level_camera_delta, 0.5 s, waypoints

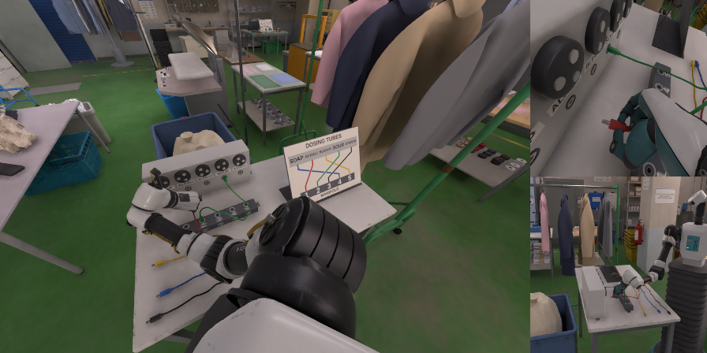R -317 629 452, -26 93 25, 90 14 41, 1, tips 16 35 106, 18 57 107, 6 45 63, -10 43 56, -22 41 51. Base. Head -67 45. Camera 1514, 1 71 71, 100 -1 0

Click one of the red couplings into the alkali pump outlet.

R502501512502509501499t504520486i505479485m500499501r501500500l500500500 B500500500
